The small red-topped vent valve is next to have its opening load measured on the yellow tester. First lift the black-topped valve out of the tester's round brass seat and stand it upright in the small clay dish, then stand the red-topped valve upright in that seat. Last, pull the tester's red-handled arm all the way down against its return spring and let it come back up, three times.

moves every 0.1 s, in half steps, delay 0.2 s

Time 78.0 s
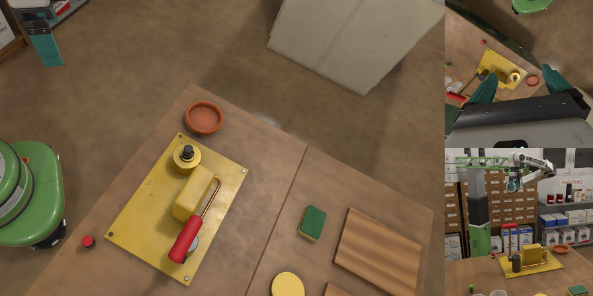C561 R442605353500600500470500595094e467573427

hold
R509510500498494501500
R522524499496486502495
R540542499493478504500
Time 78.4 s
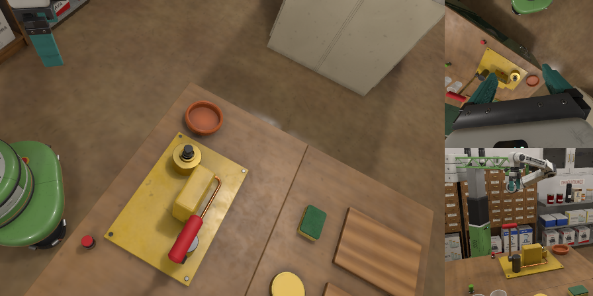C561 R442605353500600500469500595094e467573427

R552554499491472505491
R559562500489468506500
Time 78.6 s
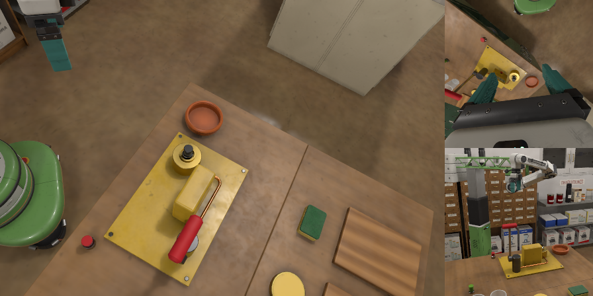C561 R445609353499600498463501593094e467574429

R561564499489466506488
R563564498489466506500
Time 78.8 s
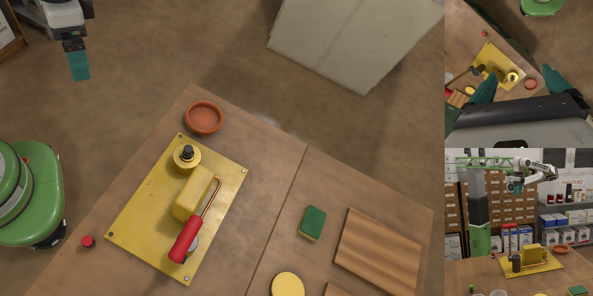C561 R451615353497600495453504588092e468579432

R563564498491466505496
R561564499491466505500
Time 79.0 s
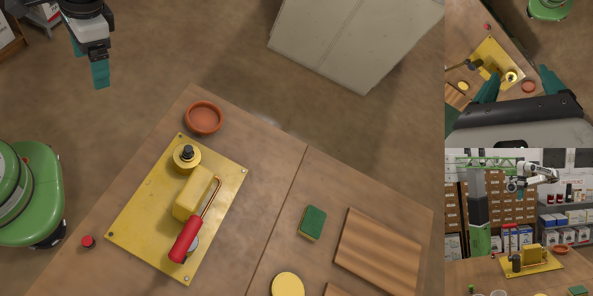C561 R458622352496599490442506581082e468585436

R561562499489466506497
R564562500489466506500
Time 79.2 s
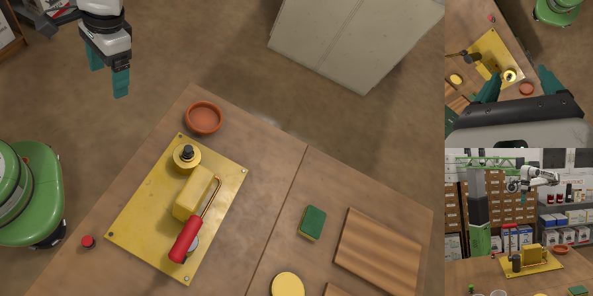C561 R465629352495599486432507573078e468591439

R564564500489468506496e495548521
R561564499489468506500e495546516
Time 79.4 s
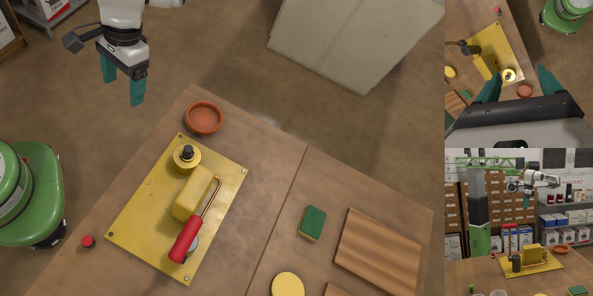C561 R471636352495598482423507564075e468597442

R561562499491466505497e496546514
R563564498491466505500e497546511
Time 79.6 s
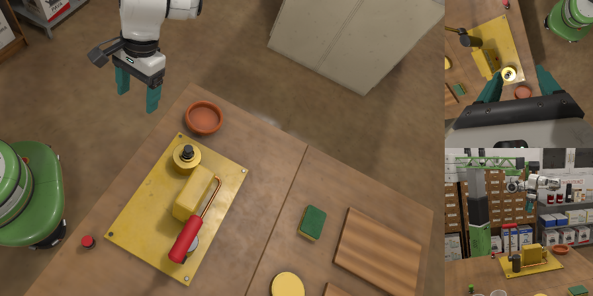C561 R478643352495597478416508554071e468602444

R563564498489466506496
R561564499488466504500
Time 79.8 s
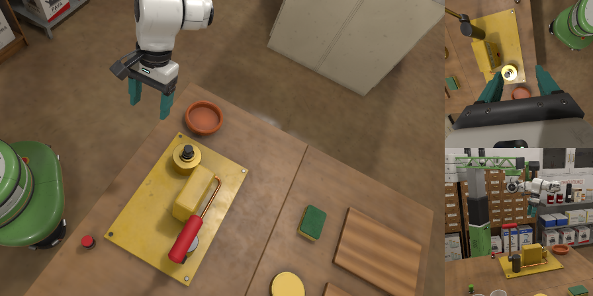C561 R485650352496596474410507542068e468607445

R559564500490466503497
R556566499491466505500
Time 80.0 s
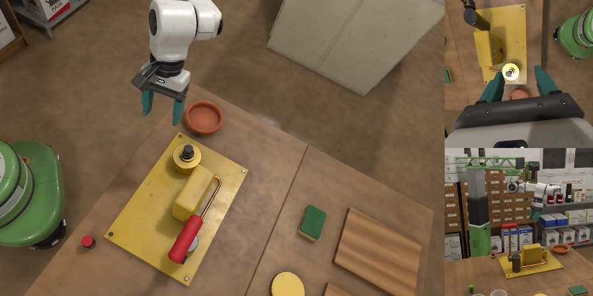C561 R492657352497595470405506530064e467612446

R556568499489466506497
R552572499489466506500e494548497
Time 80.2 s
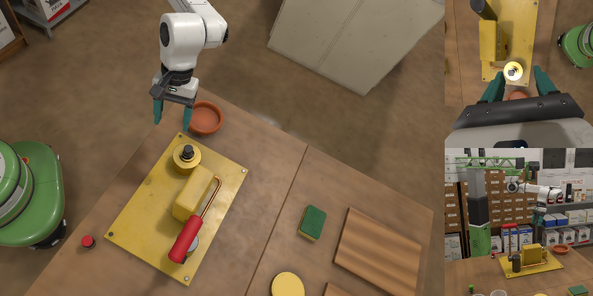C561 R498664352499594466402506518061e467618447

R545574499491466505500e491544500
R531564499493472504500e489542501
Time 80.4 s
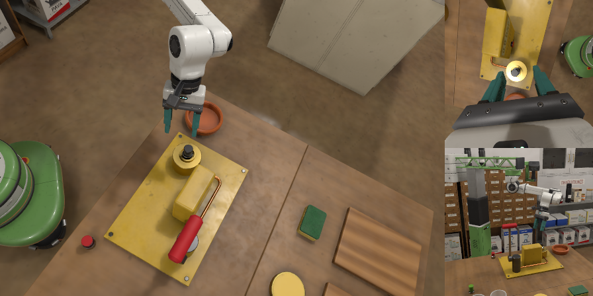C561 R504672351501593463400503505058e466624446

R516550500492478502500e488536504
R506530499496486500500
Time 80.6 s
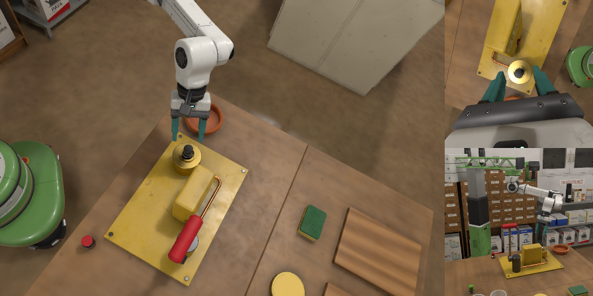C561 R508680351504592460400501493058e465629446

R502512499500496500497
R499500498500500500497
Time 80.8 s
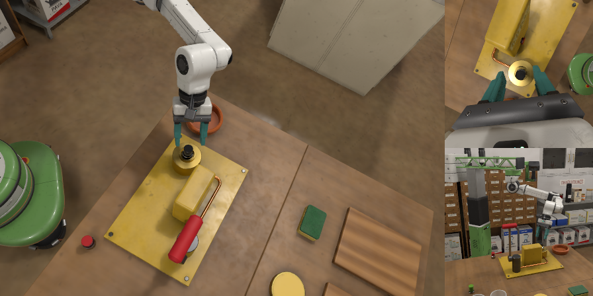C561 R510685351506591458401500486058e464633446

R498498501500500500497
R498498501500500500497
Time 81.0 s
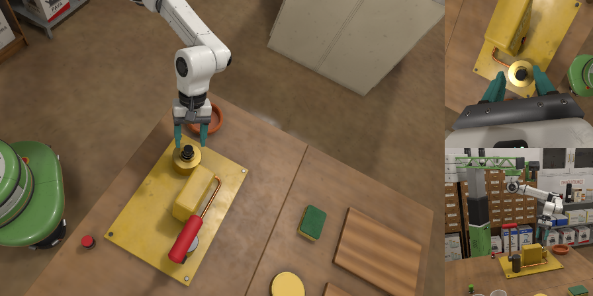C561 R510685351506591458401500485058e464634446

R499500498500500500497
hold
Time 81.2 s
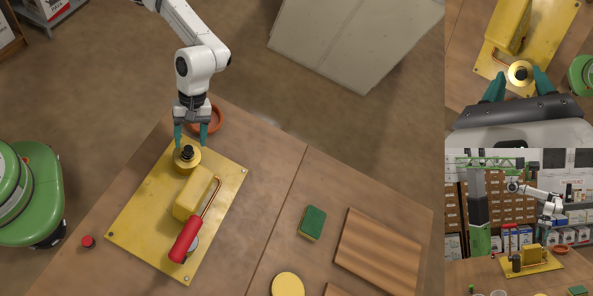C561 R510685351506591458401500485058e464634447

hold
R500502500500500500497
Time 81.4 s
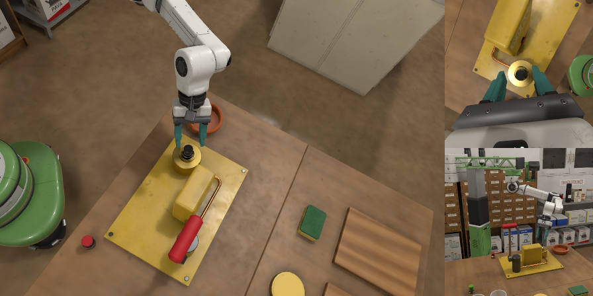C561 R510685351506591458401500485055e464634446

R501516502
R501532502500500500495
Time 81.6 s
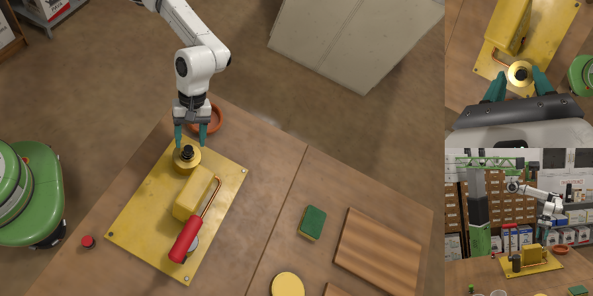C561 R510685351506591458401500485055e464634446

R500544500
R500548500500500500497
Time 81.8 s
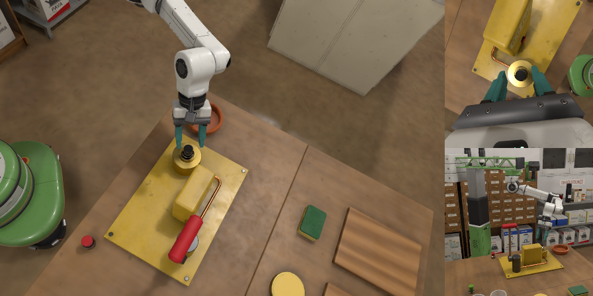C561 R510688351506591458401500485048e464635446

R500544500
R501534502
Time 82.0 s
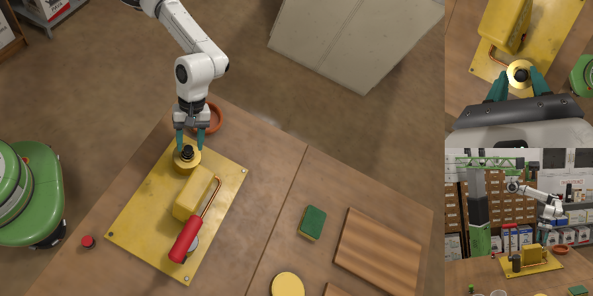C561 R510693351506591458401500485044e463637446

R499520503
hold
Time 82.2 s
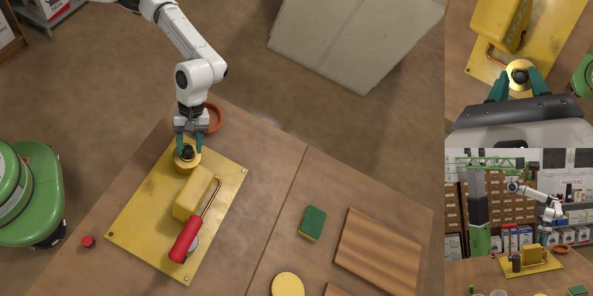C561 R510697351506591458401500485044e462641445

hold
R499500498500500500460
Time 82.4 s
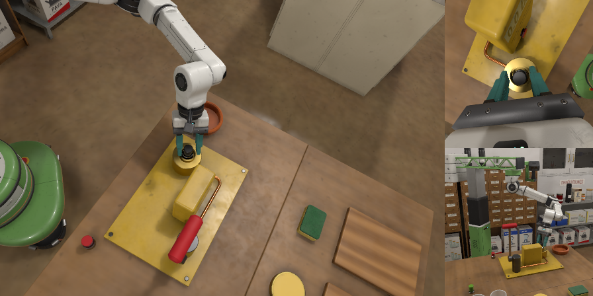C561 R510699352506591458401500485044e461642445

R499500498500500500460
R500498500500500500460
R500498500
hold
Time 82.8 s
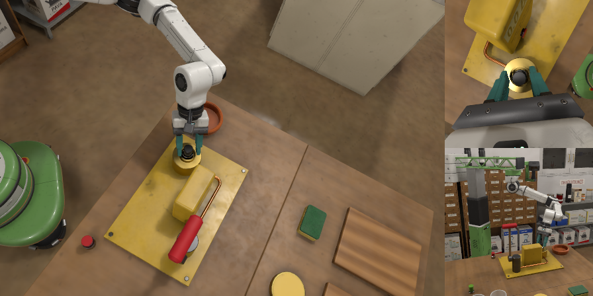C561 R510699351506591458401500485044e461642445

R499500498500500500466
Re503492501
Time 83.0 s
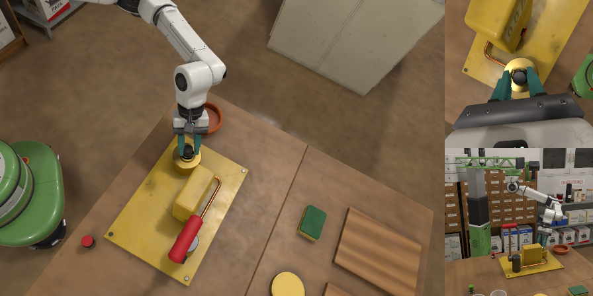C561 R510699351506591458401500485030e461642445

hold
hold
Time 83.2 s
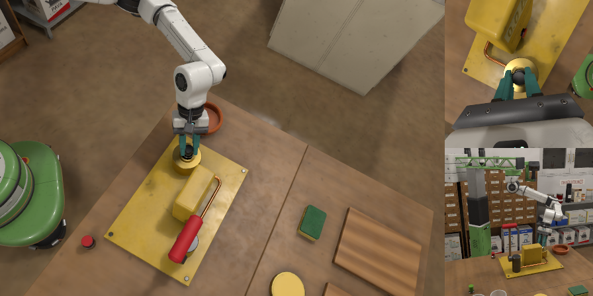C561 R510699351506591458401500485026e461642445

hold
hold
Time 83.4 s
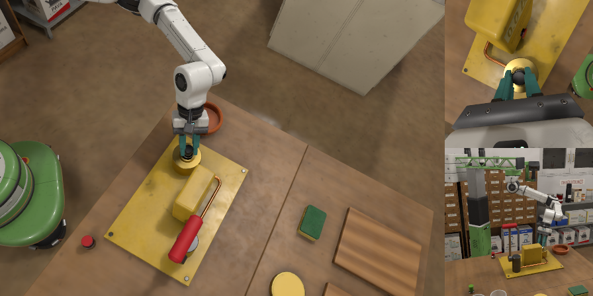C561 R510699351506591458401500485026e462641445

hold
R501472502
R502448508
R511444537500492500500
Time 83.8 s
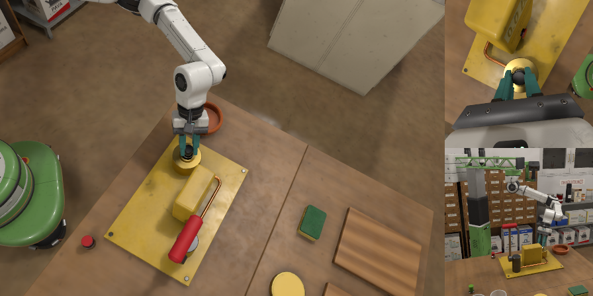C561 R510699351506591458401500485026e462641445

R522460570500484500500
R530482593500482500500e466486555
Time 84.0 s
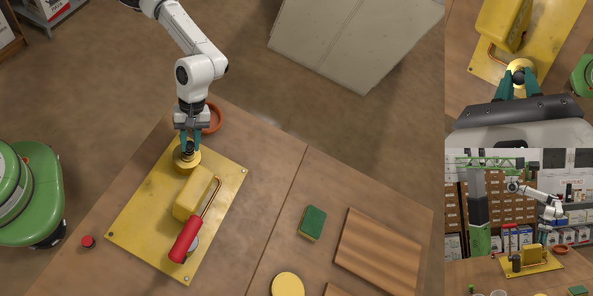C561 R510694352506591458401500485026e462639446

R532504601500480500500e460496553
R532518606500480500500e457506550
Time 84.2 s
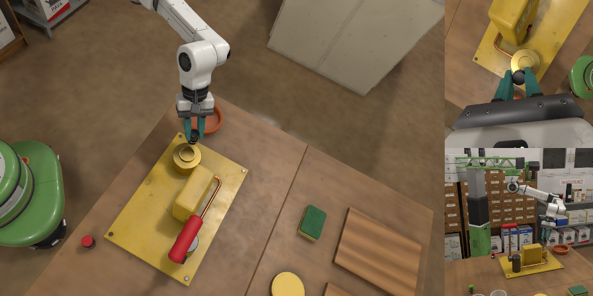C561 R513689359509591459402500479026e460637451

R531526604500480500500e457514543
R530534598500480500500e460516535
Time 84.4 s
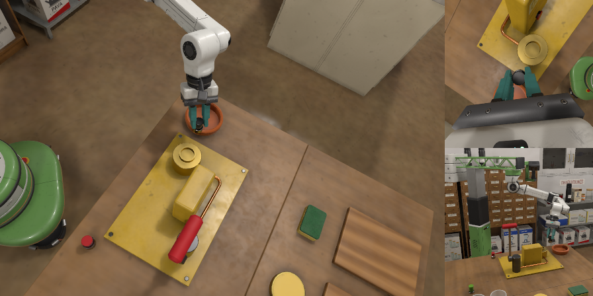C561 R517690373513591460405500470026e456636457

R527544588500480500500
R519548560502484499500
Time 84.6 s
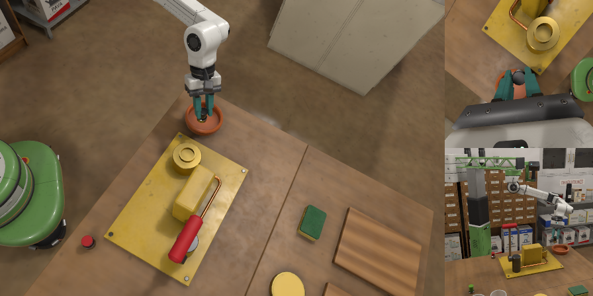C561 R519692381515591460406500465026e451637462

R510546531502488499500
R505528509
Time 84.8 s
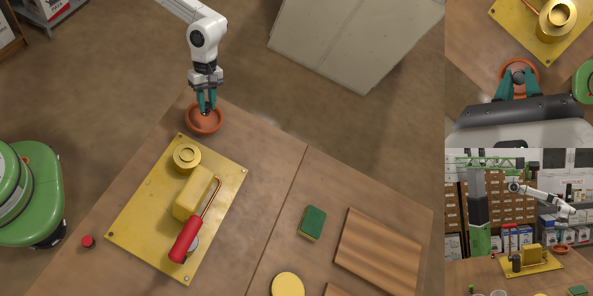C561 R523698393518590461410500457026e447640464

R500510504500498500500
hold
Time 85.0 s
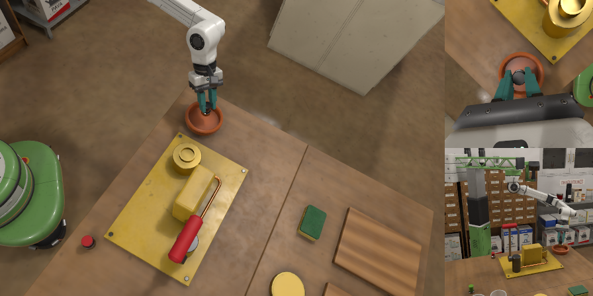C561 R524703395520591463411500454026e446642465

hold
hold
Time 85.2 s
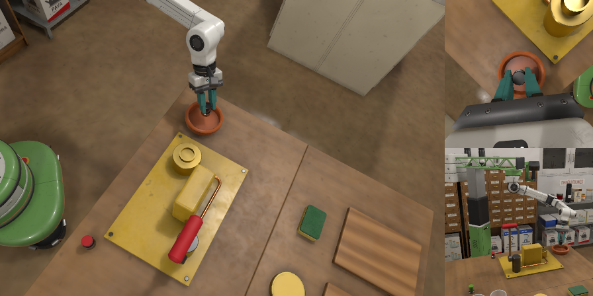C561 R524703395520591463412500453026e445643465

hold
R501498497
R501496497
hold
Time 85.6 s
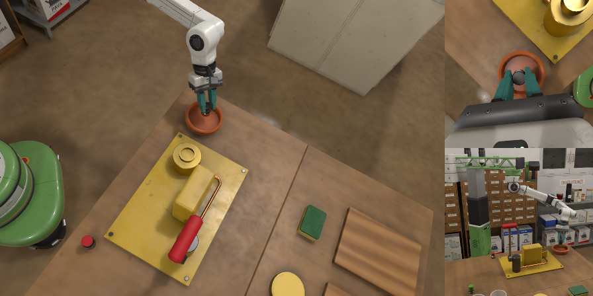C561 R524703395520591463412500453026e445643465

hold
hold
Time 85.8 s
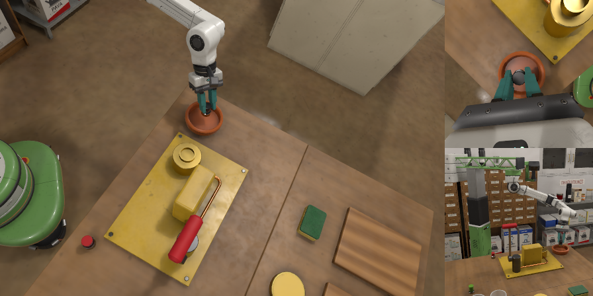C561 R524703395520591463412500453026e445643464

R497522499
R496544502
R498550501e494520494
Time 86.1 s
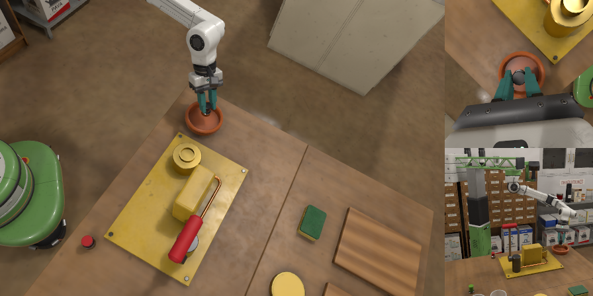C561 R524703395520591463412500453026e445643465

R498542501
R498532501
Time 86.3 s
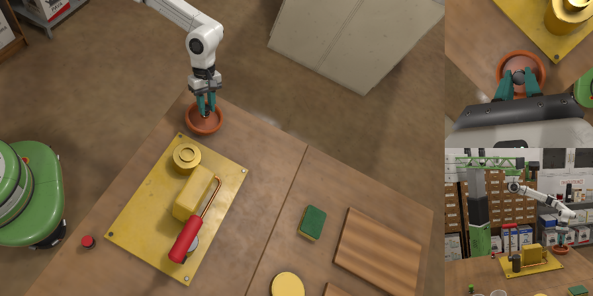C561 R524707395520591463411500454026e445646464

R500524500500500500524
R500512500
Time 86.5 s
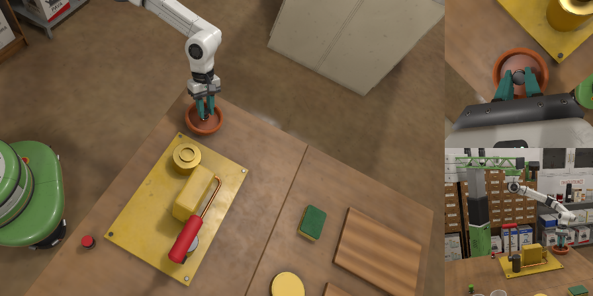C561 R524712395520591463411500453026e444648463

hold
R500500500
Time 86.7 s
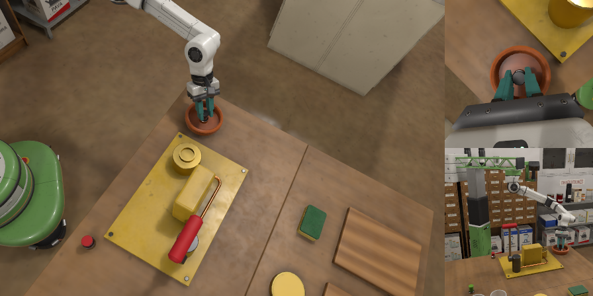C561 R524715395520591462411500453026e444649462

hold
hold
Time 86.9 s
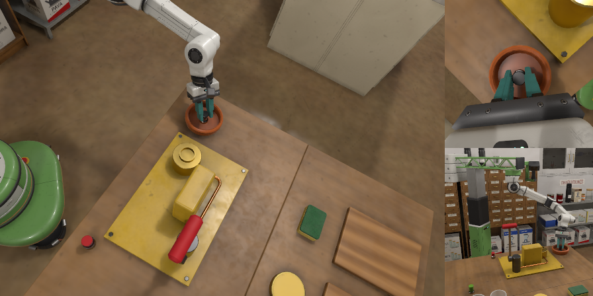C561 R524715395520591462411500454030e444649462

hold
hold
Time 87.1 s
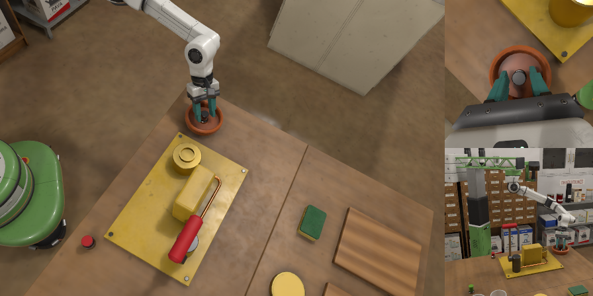C561 R524716395520591462411500454048e444650462

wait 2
R499472498
R494444492
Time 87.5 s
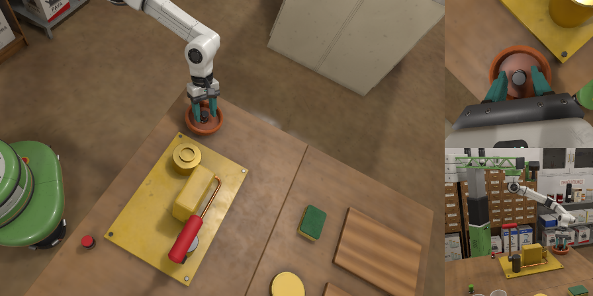C561 R524716395520591463411500453050e444649462

R479430470500508500500
R462434446500518500500e514466506
